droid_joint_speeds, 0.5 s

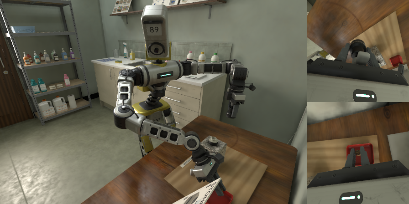R joints 72 31 -87 71 -124 45 34, 655 -147 79, 60 19 -77, 30 -95 0, 15. L joints 94 43 -86 99 -86 96 109, 455 185 216, -1 0 -100, 80 -61 -1, 48. Torso joints 365. Base. Camera 871 -566 626, -77 48 -41, 54 84 -2

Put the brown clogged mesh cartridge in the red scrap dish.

[-0.09, -0.08, -0.08, -0.15, -0.07, -0.14, 0.05, 0.91, -0.01, 0.00, -0.01, 0.01, -0.01, -0.01, 0.00, 0.65, 0.006, 0.000, 0.000, 0.000]
